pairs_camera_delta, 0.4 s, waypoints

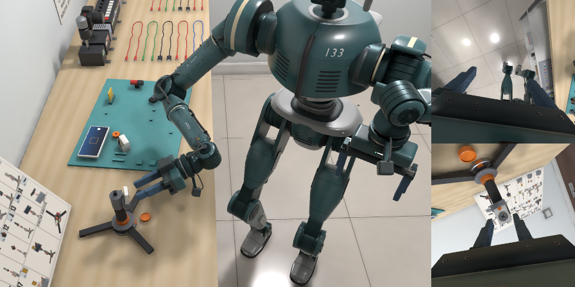R -206 125 1111, -90 44 -2, 27 52 -81, 42. L 313 78 838, 0 70 71, -85 -38 37, 110. Base. Camera 1025, 0 -70 -71

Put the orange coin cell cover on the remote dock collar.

R: position x=-13 y=-5 z=-11 rotation rx=+27.0 ry=-1.6 rz=-14.6 grip=+34 | L: position x=+0 y=+0 z=+0 | base forward=+0 left=+0 turn_left=+0.0
